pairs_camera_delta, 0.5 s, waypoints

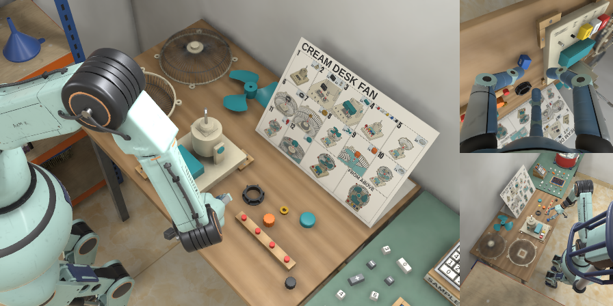R -52 128 1254, 3 -9 100, 2 -100 -9, 42, tips 0 -31 146, 24 14 146, -24 13 146. Base. Camera 1168, 0 -58 -81

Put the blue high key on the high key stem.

position x=+2 y=+8 z=+5 rotation rx=+4.1 ry=-2.9 rz=-3.8 grip=+1 thumb thumb_x=+0 thumb_y=+2 thumb_z=+0 index index_x=+1 index_y=+1 index_z=+0 middle middle_x=-2 middle_y=+1 middle_z=+0 | base forward=+0 left=+0 turn_left=+0.0
